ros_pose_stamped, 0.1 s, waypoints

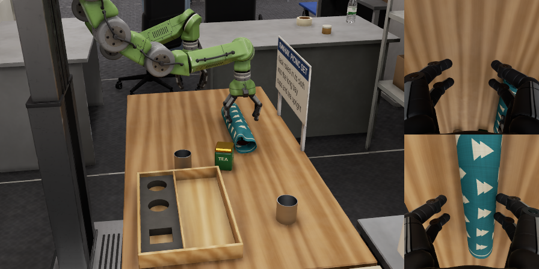R 561 -52 73, 2 -1 -100, -100 0 -2, 80, tips 18 -48 146, 18 48 146, -18 48 147, -18 -48 146. L 394 176 125, 0 0 -100, 100 0 0, 63, tips 18 39 146, 18 -40 147, -18 -40 147, -18 40 147. Base. Camera 269 -1614 806, 8 89 -45, 99 -10 -2
right_pose: {position: {x: 0.5614, y: -0.0519, z: 0.0730}, orientation: {x: -0.708, y: 0.707, z: -0.009, w: 0.005}}
right_gripper: {position: 0.0803}
right_thumb: {thumb_x: 0.0181, thumb_y: -0.0483, thumb_z: 0.1463}
right_index: {index_x: 0.0184, index_y: 0.0479, index_z: 0.1464}
right_middle: {middle_x: -0.0184, middle_y: 0.0482, middle_z: 0.1466}
right_ring: {ring_x: -0.0184, ring_y: -0.0484, ring_z: 0.1464}
left_pose: {position: {x: 0.3942, y: 0.1758, z: 0.1254}, orientation: {x: -0.707, y: -0.707, z: -0.001, w: 0.001}}
left_gripper: {position: 0.0633}
left_thumb: {thumb_x: 0.0183, thumb_y: 0.0394, thumb_z: 0.1465}
left_index: {index_x: 0.0184, index_y: -0.0398, index_z: 0.1466}
left_middle: {middle_x: -0.0184, middle_y: -0.0397, middle_z: 0.1465}
left_ring: {ring_x: -0.0184, ring_y: 0.0398, ring_z: 0.1465}
base: {forward: 0.0000, left: 0.0000, turn_left: 0.000}

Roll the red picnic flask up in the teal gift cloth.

right_pose: {position: {x: 0.5794, y: -0.0522, z: 0.0791}, orientation: {x: -0.705, y: 0.709, z: 0.000, w: 0.001}}
right_gripper: {position: 0.0788}
right_thumb: {thumb_x: 0.0182, thumb_y: -0.0477, thumb_z: 0.1465}
right_index: {index_x: 0.0184, index_y: 0.0477, index_z: 0.1465}
right_middle: {middle_x: -0.0184, middle_y: 0.0473, middle_z: 0.1470}
right_ring: {ring_x: -0.0184, ring_y: -0.0479, ring_z: 0.1464}
left_pose: {position: {x: 0.3937, y: 0.1758, z: 0.1255}, orientation: {x: -0.708, y: -0.706, z: -0.001, w: -0.001}}
left_gripper: {position: 0.0639}
left_thumb: {thumb_x: 0.0183, thumb_y: 0.0400, thumb_z: 0.1468}
left_index: {index_x: 0.0184, index_y: -0.0401, index_z: 0.1463}
left_middle: {middle_x: -0.0184, middle_y: -0.0403, middle_z: 0.1464}
left_ring: {ring_x: -0.0184, ring_y: 0.0406, ring_z: 0.1465}
base: {forward: 0.0000, left: -0.0003, turn_left: 0.000}
